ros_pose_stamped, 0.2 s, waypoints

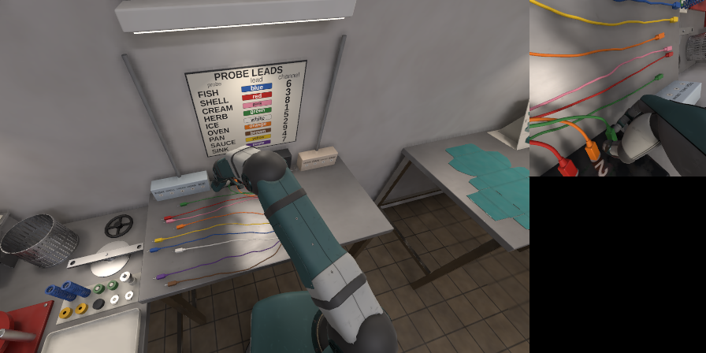R 661 344 898, 68 -28 -68, -23 80 -56, 10, tips 18 30 124, 15 66 126, 7 44 65. Base. Head 0 48. Camera 19 172 1661, 67 -1 -74, -1 -100 0
pose: {position: {x: 0.6612, y: 0.3439, z: 0.8982}, orientation: {x: -0.215, y: 0.890, z: -0.234, w: 0.326}}
gripper: {position: 0.0101}
thumb: {thumb_x: 0.0180, thumb_y: 0.0299, thumb_z: 0.1239}
index: {index_x: 0.0152, index_y: 0.0661, index_z: 0.1257}
middle: {middle_x: 0.0066, middle_y: 0.0439, middle_z: 0.0647}
base: {forward: 0.0000, left: 0.0000, turn_left: 0.000}
head: {pan: -0.009, tilt: 0.839}

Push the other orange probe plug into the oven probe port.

pose: {position: {x: 0.6593, y: 0.3441, z: 0.9001}, orientation: {x: -0.212, y: 0.891, z: -0.229, w: 0.329}}
gripper: {position: 0.0122}
thumb: {thumb_x: 0.0160, thumb_y: 0.0269, thumb_z: 0.1249}
index: {index_x: 0.0147, index_y: 0.0664, index_z: 0.1251}
middle: {middle_x: 0.0066, middle_y: 0.0448, middle_z: 0.0681}
base: {forward: -0.0002, left: 0.0000, turn_left: 0.001}
head: {pan: -0.009, tilt: 0.837}
